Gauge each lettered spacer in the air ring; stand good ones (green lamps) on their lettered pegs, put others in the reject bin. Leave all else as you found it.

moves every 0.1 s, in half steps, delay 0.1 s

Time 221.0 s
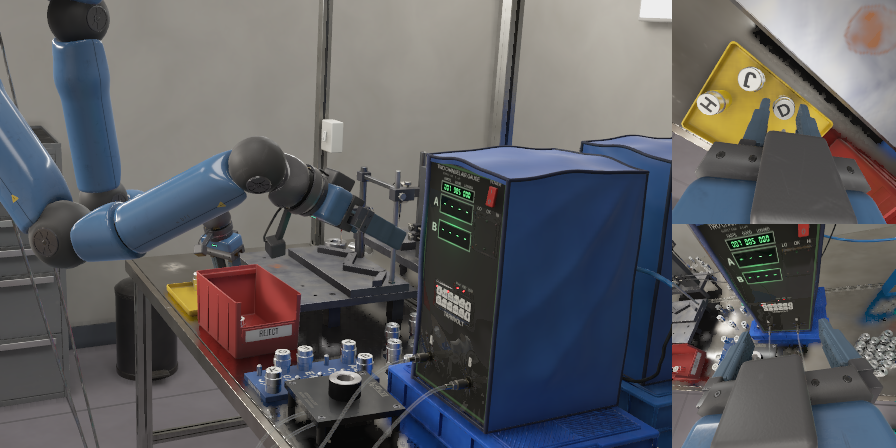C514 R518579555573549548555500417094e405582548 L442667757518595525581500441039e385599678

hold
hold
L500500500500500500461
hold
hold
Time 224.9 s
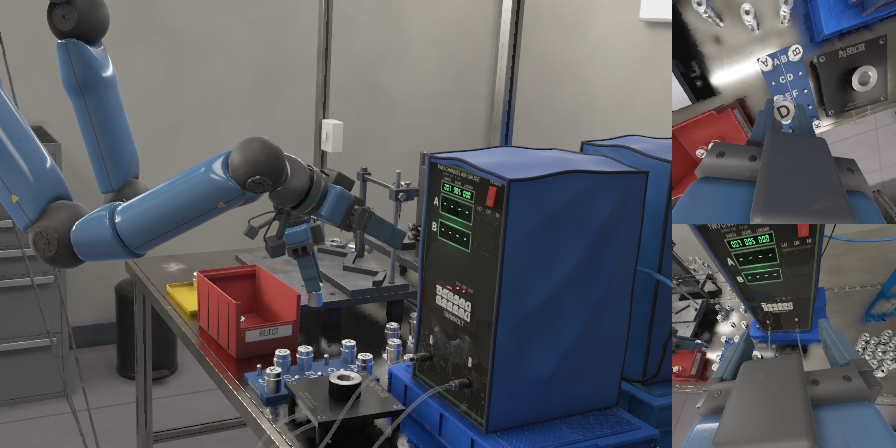C514 R518579555573549548555500417094e405582548 L497633641530595497488500401029e404596662

L535522396498526498500
L534526399498526498500
L532528401500524500500
L530528408500522500500
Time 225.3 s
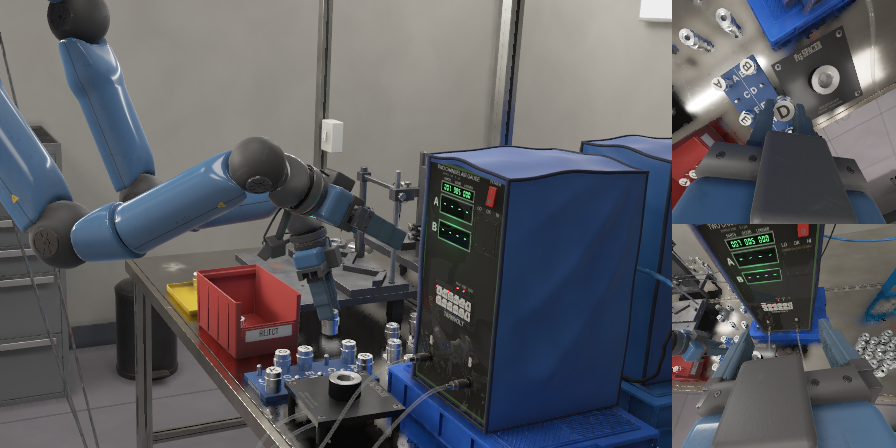C514 R518579555573549548555500417094e405582548 L504639619529595491469500405029e414591654

L524528421500520498500
L519526437498516498500
L516524450498514500500
L511518463500510500500
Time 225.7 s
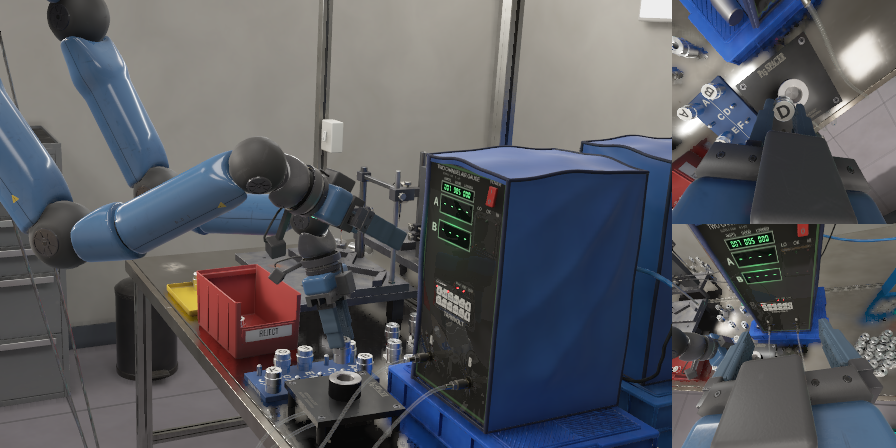C514 R518579555573549548555500417094e405582548 L509645605527595487457500410029e421586648

L507512476500506498500
L503504487500504498500
L501500496
hold
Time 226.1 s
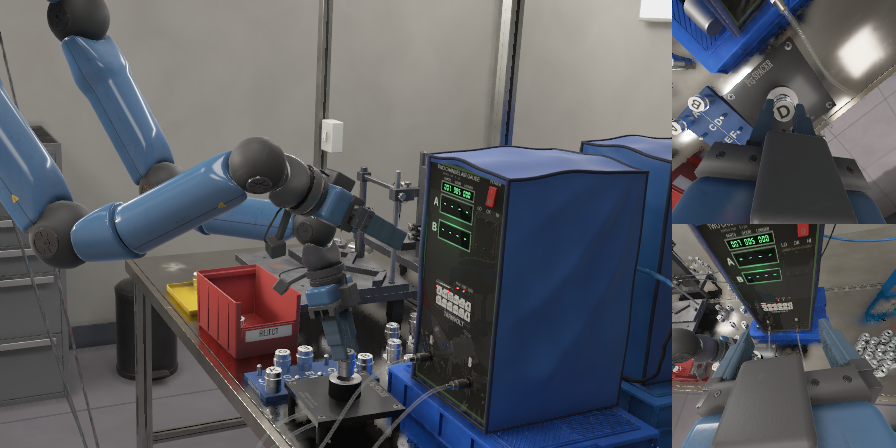C514 R518579555573549548555500417094e405582548 L510647601527595486454500411029e423584646

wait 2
L498500500
L498504500
L498508498
L500508498
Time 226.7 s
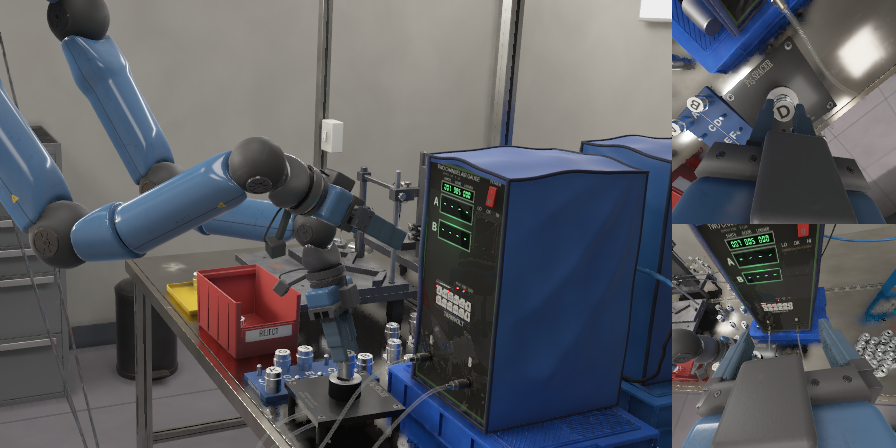C514 R518579555573549548555500417094e405582548 L510648601527595486454500411029e423584646

L500506500
L500506502
L498508500
L500512500
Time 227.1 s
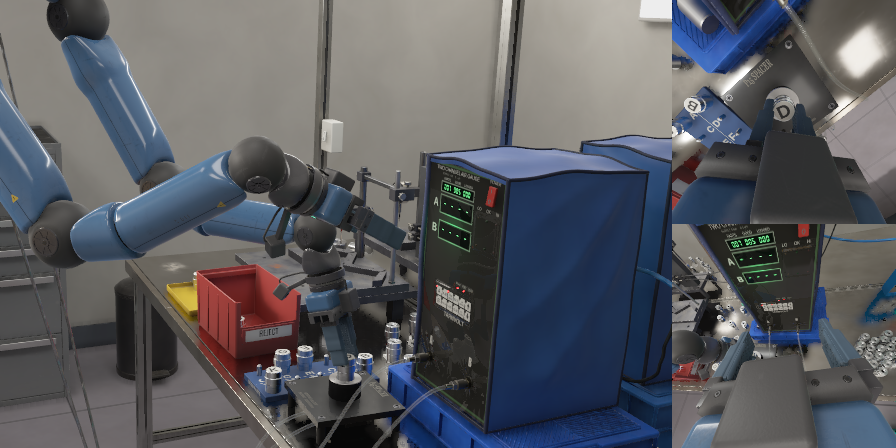C514 R518579555573549548555500417094e405582548 L510650601527595486455500411029e423584646

L500512498
L500508498
L500506498
L500506500
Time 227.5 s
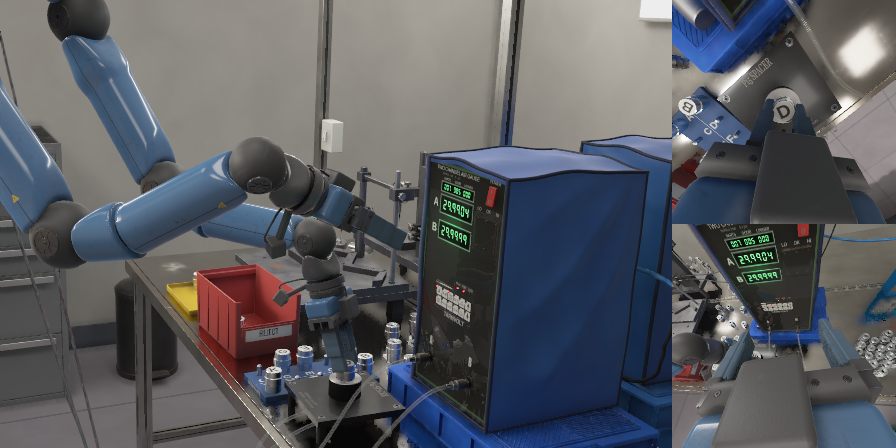C514 R518579555573549548555500417094e405582548 L510653601527595487455500411029e424584645

L500504500
hold
hold
hold
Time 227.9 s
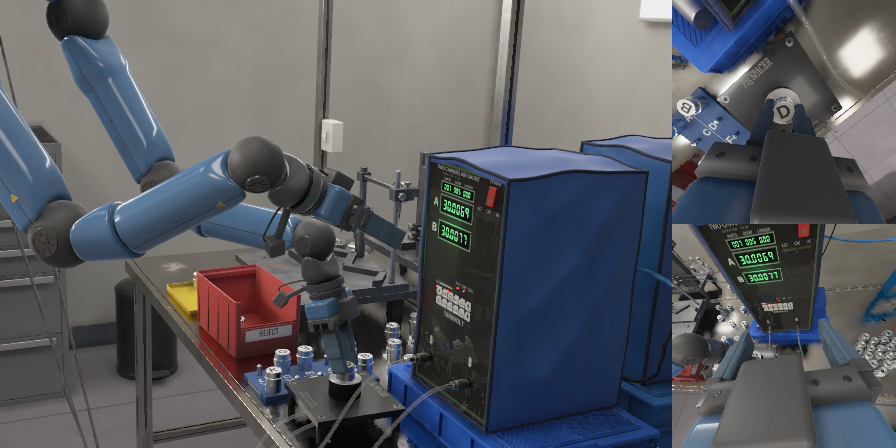C514 R518579555573549548555500417094e405582548 L510653601527595486454500411029e424584645

hold
hold
hold
hold
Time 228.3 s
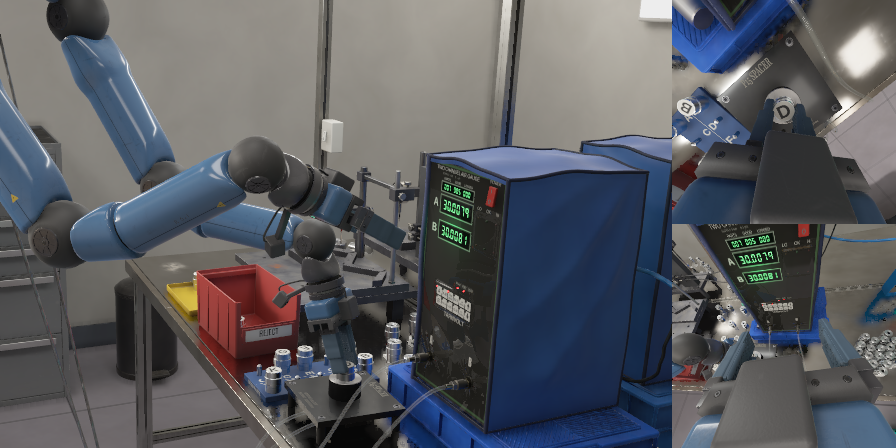C514 R518579555573549548555500417094e405582548 L510653601527595486454500411029e424584645

hold
hold
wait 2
L500482498
L498460502
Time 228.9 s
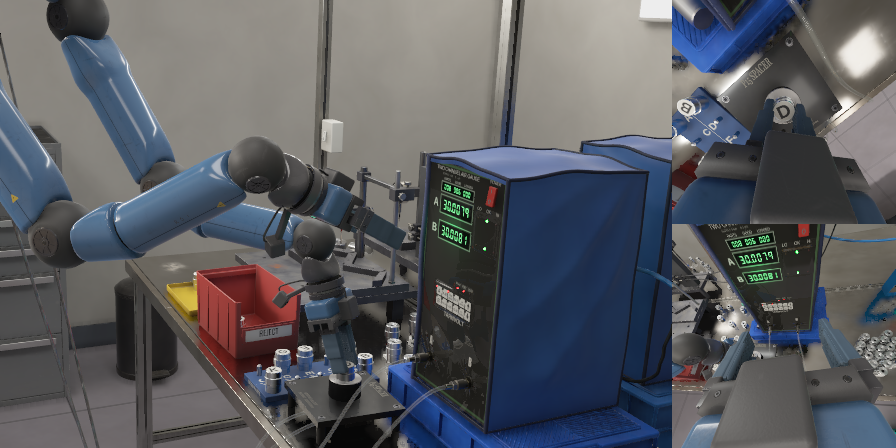C514 R518579555573549548555500417094e405582548 L510653602527595486455500411029e423584645

L500446518500498500500
L498446541500496500500
L496468570500492500500
L497496595500486500500
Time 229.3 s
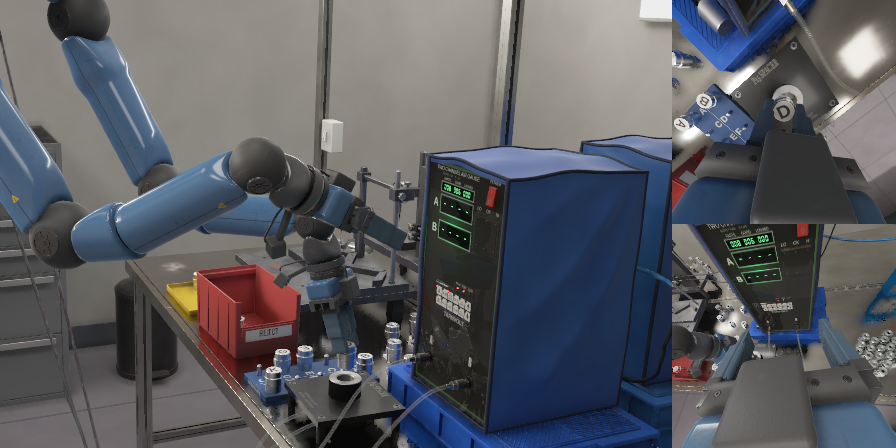C514 R518579555573549548555500417094e405582548 L510642607528595487456500410029e420587650

L498530598500482500500
L500550586500482500500
L498554570500484500500
L499546555500486500500
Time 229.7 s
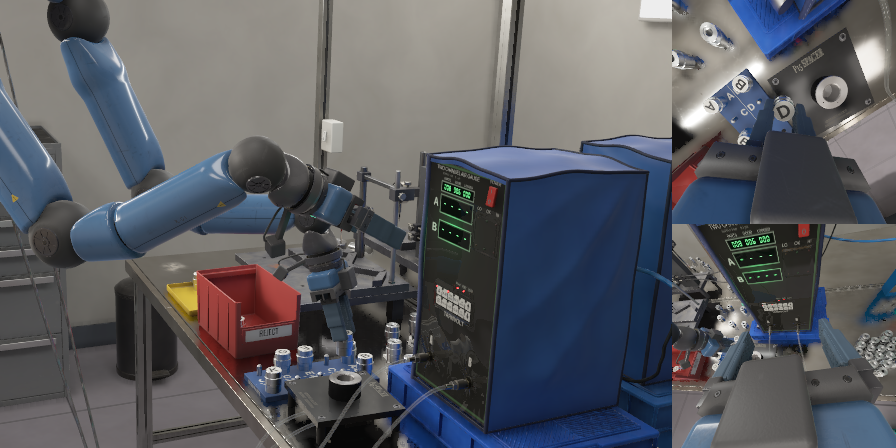C514 R518579555573549548555500417094e405582548 L510650628529595490468500405029e416591657

L498536539502488500500
L498524527502492500500
L499512515500496500500
L499504506
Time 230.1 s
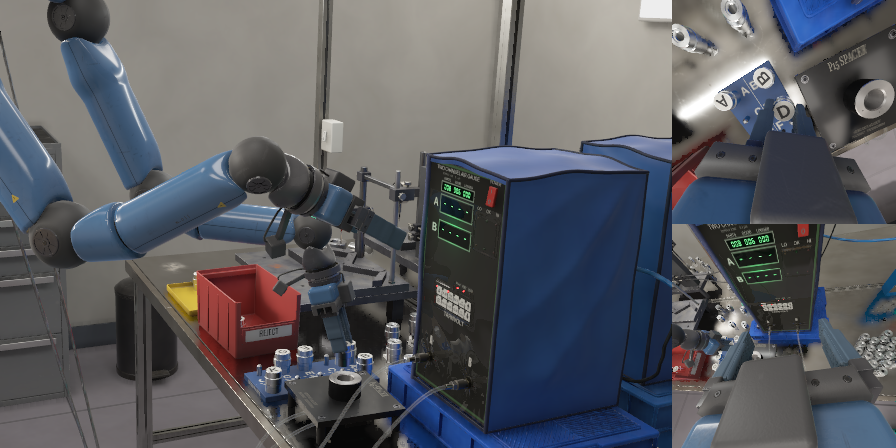C514 R518579555573549548555500417094e405582548 L509658636529595493476500403029e415591659

hold
hold
hold
L500500500
L500504502
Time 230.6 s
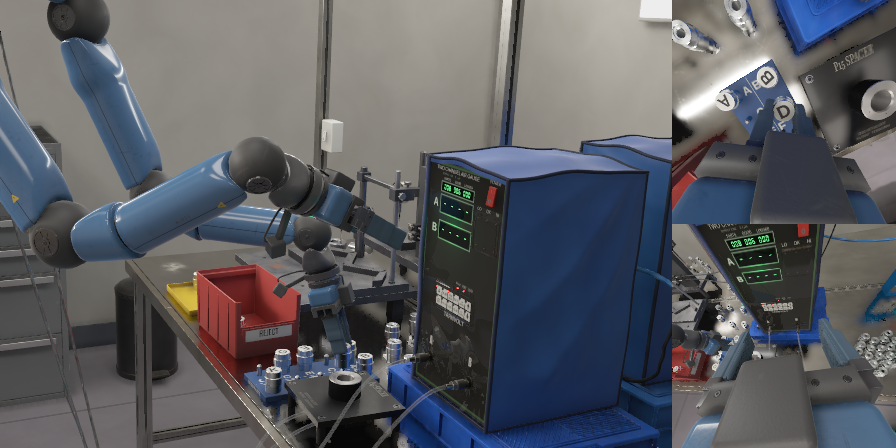C514 R518579555573549548555500417094e405582548 L509658636529595493476500403029e415591659

L500506502
L500506500
L500508500
L498508500
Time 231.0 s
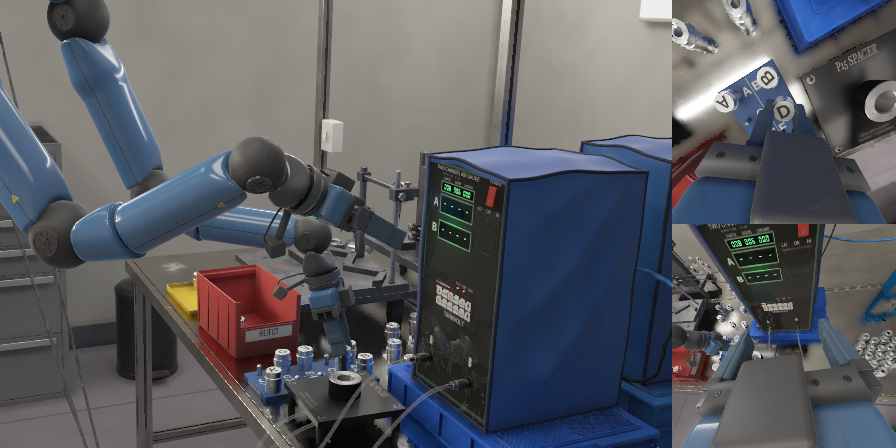C514 R518579555573549548555500417094e405582548 L510660636529595493476500403029e416591659

L498508500
L498508500
L498508500
L498508500
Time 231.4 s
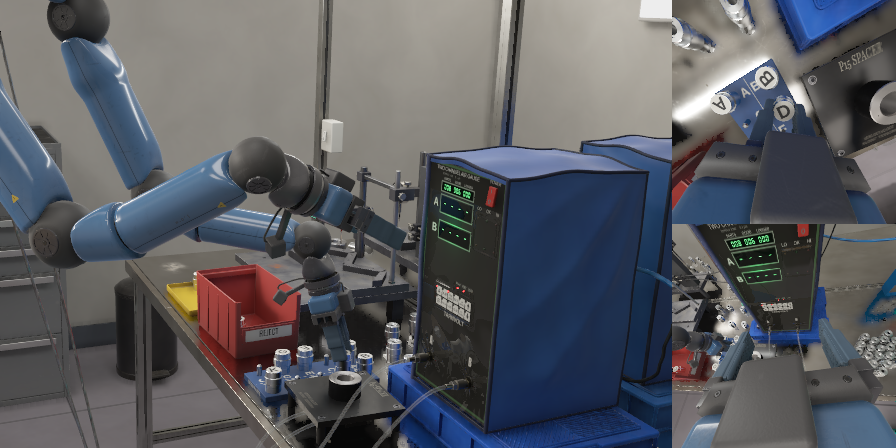C514 R518579555573549548555500417094e405582548 L510663636529595492476500403029e416591659

L498508500
L498508500
L498508500
L498508500
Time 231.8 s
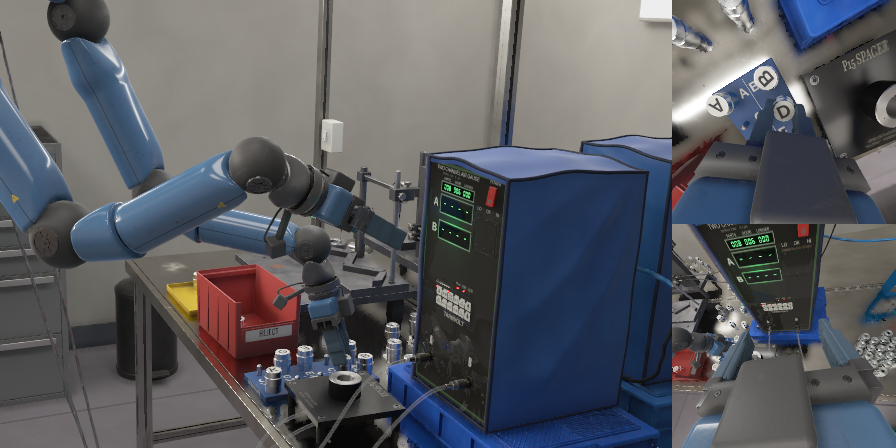C514 R518579555573549548555500417094e405582548 L510665636529595492476500403029e417591659

L498504500
hold
L498502500500500500500
hold
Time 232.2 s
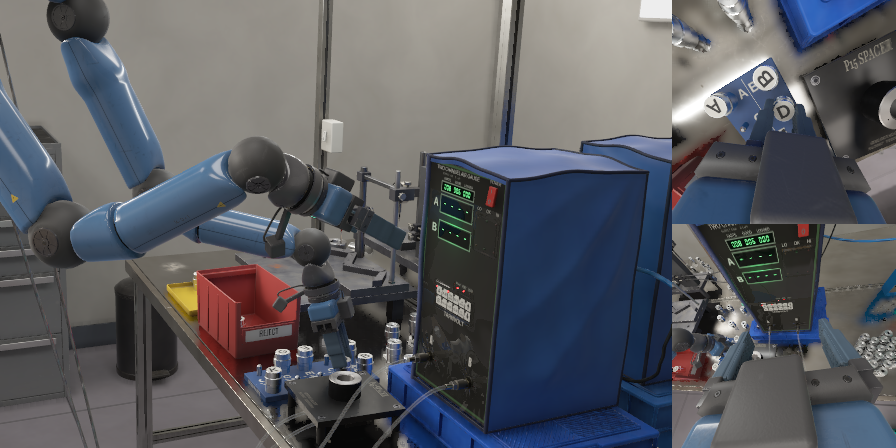C514 R518579555573549548555500417094e405582548 L510665636530595493476500403029e417590659

hold
L498502500500500500510
hold
L498500500
hold
L500496500
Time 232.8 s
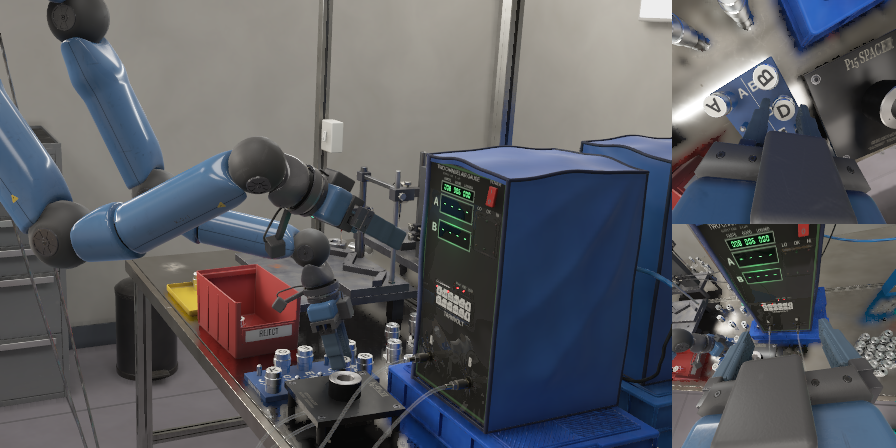C514 R518579555573549548555500417094e405582548 L509666636530595493476500403039e417591659

L500492500
L500480500
L498466502
L492454518500496500500
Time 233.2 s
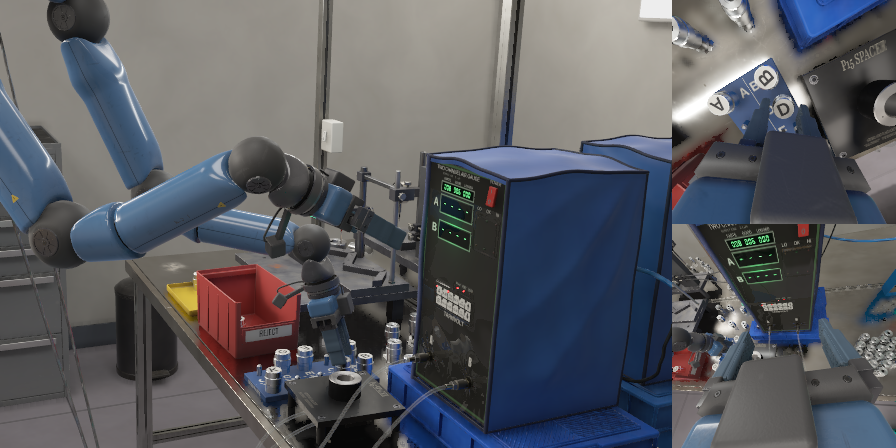C514 R518579555573549548555500417094e405582548 L509661636530595493476500403039e415591659

L485446536500490500500
L475444558500484500500
L469440574500480500500
L464444583500476500500
